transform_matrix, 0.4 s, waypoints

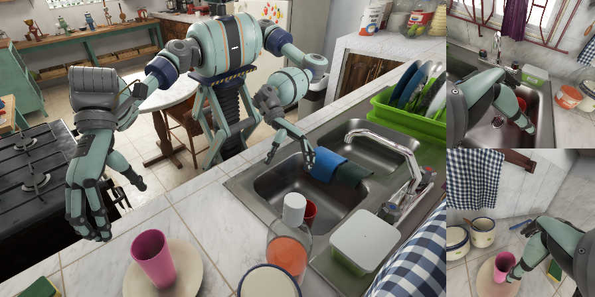R 604 -629 1163, 27 11 -96, 63 -77 9, 96, tips 15 -9 124, 21 102 125, 4 103 125, -13 102 122. L 614 -215 1025, 40 -61 -68, -83 -55 0, 96, tips 15 9 124, 21 -102 125, 4 -102 125, -13 -103 122. Camera 926 -619 1469, -67 43 -61, 59 80 -9
right matrix: 0.725 0.633 0.270 0.604 0.631 -0.768 0.108 -0.629 0.276 0.093 -0.957 1.163; gripper: 0.096; thumb: 0.015 -0.009 0.124; index: 0.021 0.102 0.125; middle: 0.004 0.103 0.125; ring: -0.013 0.102 0.122
left matrix: 0.380 -0.834 0.400 0.614 -0.568 -0.552 -0.611 -0.215 0.730 0.005 -0.684 1.025; gripper: 0.096; thumb: 0.015 0.009 0.124; index: 0.021 -0.102 0.125; middle: 0.004 -0.102 0.125; ring: -0.013 -0.103 0.122

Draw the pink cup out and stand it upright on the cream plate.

done
